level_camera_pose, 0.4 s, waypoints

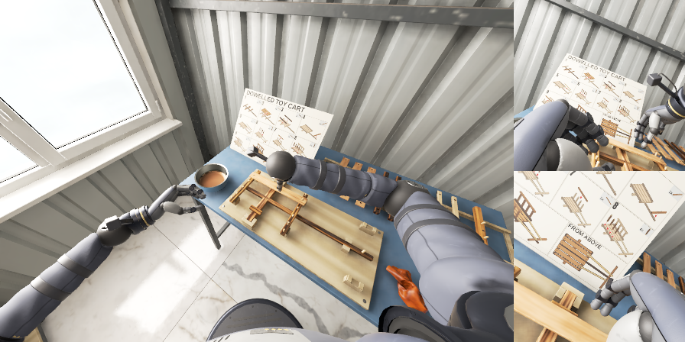R 100 486 399, -4 100 5, 59 -1 80, 39, tips 15 19 125, 24 74 125, 7 74 125, -10 41 65, -22 39 59. L -174 445 294, 95 32 4, -9 38 -92, 20, tips 15 -29 124, 21 -64 126, 4 -64 125, -12 -65 122, -28 -67 110. Base. Camera 579, 0 73 69, 100 0 0
R525622350496600505559499580039t500500500i500500500m500500500r500500500l500500500 L456611323595532504491538408020t500500500i500500500m500500500r500500500l500500500 B500500500

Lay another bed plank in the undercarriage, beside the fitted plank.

R529615351496600504550498586039m500499500r500499500l501500499 Lt500501501
